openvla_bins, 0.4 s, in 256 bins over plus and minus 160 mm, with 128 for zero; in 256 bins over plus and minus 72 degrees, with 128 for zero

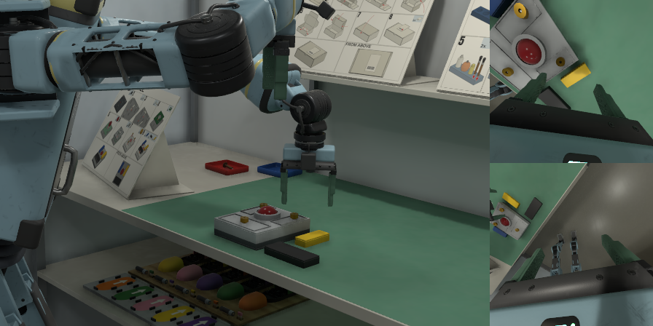R 51 -131 1362, -2 97 23, 13 24 -96, 110. L 139 81 1755, -2 97 24, 99 4 -10, 91. Base. Camera 1362, 2 -97 -23

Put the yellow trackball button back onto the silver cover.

128 128 128 128 128 128 255 136 149 124 129 60 111 211 128 128 128
